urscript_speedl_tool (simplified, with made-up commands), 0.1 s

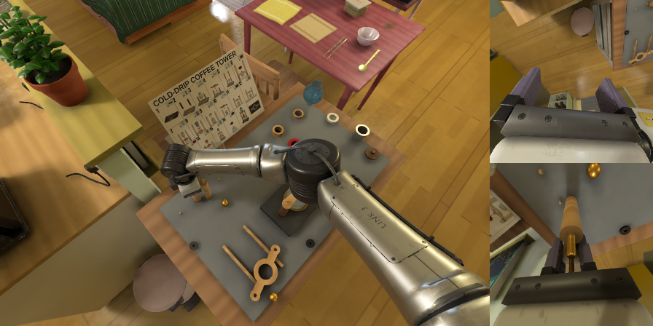R -167 709 271, 0 100 0, 41 0 -91, 23. L -525 268 -22, 0 100 0, 97 0 25, 94. Base. Head -15 63. Camera 838, 0 89 45, 100 0 0

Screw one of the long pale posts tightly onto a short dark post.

right: speedl(in_tool([0.000, 0.000, -0.070, 0.00, 0.00, 0.00]), a=5)
right: rq_move(216)
left: speedl(in_tool([0.000, 0.000, 0.000, 0.00, 0.00, 0.00]), a=5)
left: rq_move(0)
set_base([0.000, 0.000, 0.00])
set_head([0.00, 0.00])
